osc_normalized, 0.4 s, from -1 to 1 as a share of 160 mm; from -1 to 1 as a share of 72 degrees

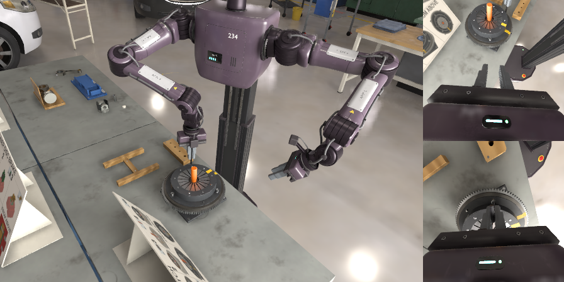R 307 -32 137, 1 0 -100, -71 71 -1, 6. L 359 327 252, 0 -67 -74, -100 0 0, 24. Base. Camera 1138 446 951, -72 -34 -61, -46 89 5

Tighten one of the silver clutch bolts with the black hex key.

[-0.001, -0.001, 0.041, 0.002, -0.001, -0.095, 0.99, 0.000, 0.000, 0.000, 0.000, 0.000, 0.000, 0.57, 0.000, 0.000, 0.000]
